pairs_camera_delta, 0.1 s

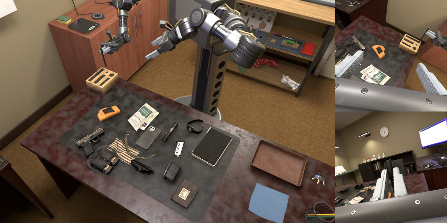R -397 -369 1581, -26 51 -82, -96 -17 20, 11. L -75 -290 1213, -78 32 54, 18 -71 68, 110. Base. Camera 1890, 1 -67 -74

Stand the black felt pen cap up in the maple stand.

R: position x=+2 y=+17 z=+20 rotation rx=-2.0 ry=-1.8 rz=+1.7 grip=-11 | L: position x=+0 y=+0 z=+0 | base forward=+0 left=+0 turn_left=+0.0
